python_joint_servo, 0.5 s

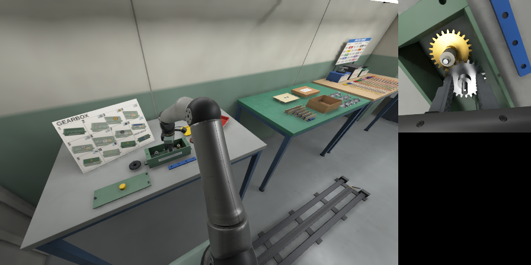R joints 13 40 18 87 -14 55 -58, 621 -6 50, 0 0 -100, -92 39 0, 32. Torso joints 487. Base. Camera 10 112 651, 70 -35 -62, -45 -90 0
arm.servo_j([0.224, 0.690, 0.314, 1.522, -0.240, 0.965, -1.014])
arm.gripper.move(0.032)
torso.move(0.487)
base.move(0.000, 0.000, 0.000)

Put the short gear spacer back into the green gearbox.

arm.servo_j([0.268, 0.609, 0.330, 1.522, -0.214, 1.045, -1.060])
